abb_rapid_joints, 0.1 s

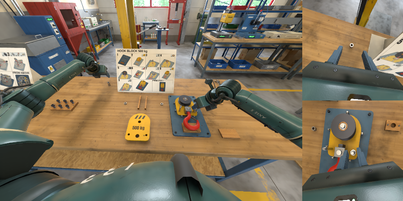R joints 64 39 -67 99 -119 73 23, 549 -129 927, 38 24 -89, 53 -85 0, 26. L joints 63 56 -53 67 -126 61 25, 647 510 977, 60 20 -77, 29 -96 -2, 60. Torso joints 405. Base. Head 14 43. Camera 109 21 1338, 71 18 -68, 25 -97 0
T_ROB_R: MoveAbsJ [63.8,39.0,-67.2,98.6,-119.3,73.3,23.0], vmax, fine, tool0;
T_ROB_R: g_MoveTo 25.9;
T_ROB_L: MoveAbsJ [63.4,55.9,-53.3,67.2,-126.2,61.3,25.3], vmax, fine, tool0;
T_ROB_L: g_MoveTo 60.1;
Set_torso [405.2];
Set_base [0.0,0.0,0.0];
Set_head [14.5,43.1];

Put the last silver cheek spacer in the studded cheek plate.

T_ROB_R: MoveAbsJ [67.0,39.5,-65.7,100.3,-115.1,77.4,21.2], vmax, fine, tool0;
T_ROB_L: MoveAbsJ [64.2,51.1,-53.7,58.0,-127.5,56.3,22.3], vmax, fine, tool0;
Set_base [0.1,0.0,0.0];
